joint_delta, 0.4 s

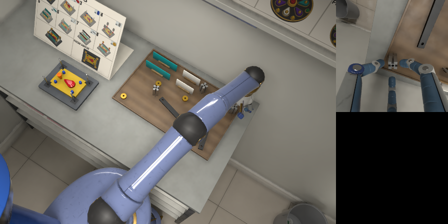R joints 13 62 -2 46 2 67 -96, 693 -154 930, 7 -2 -100, 15 99 0, 43, tips 0 -28 146, 24 14 146, -29 17 146. Torso joints 564. Base. Camera 38 -134 2079, 38 16 -91, 53 -84 7

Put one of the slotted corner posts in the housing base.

R501507502496501501500493t500503499i497497499m505496499 B500500500
